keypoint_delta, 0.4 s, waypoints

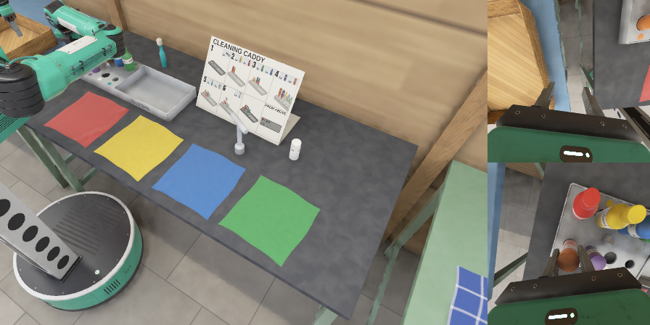R -742 884 1320, 2 98 18, 100 0 -7, 35. L -1002 800 1350, 0 100 0, 65 0 -76, 56. Base. Camera 1008, 0 79 61, 100 0 0

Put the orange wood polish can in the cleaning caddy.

R500516500535499498466499503 L500500500 B500500500
